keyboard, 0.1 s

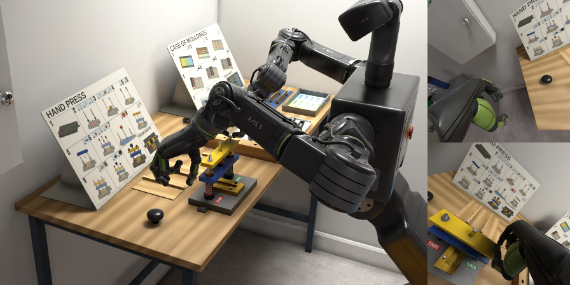R 63 680 1451, -2 100 0, -90 -1 44, 3, tips 17 33 107, 18 57 108, 7 45 63, -10 42 56, -22 42 51. L -65 593 1049, -1 100 0, 100 1 -9, 36, tips 14 -21 124, 24 -72 125, 6 -72 126, -10 -40 66, -21 -39 60. Base. Camera 828, 1 43 90, 100 -2 0

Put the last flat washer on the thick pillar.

R> f1 s1 x3 L> x1
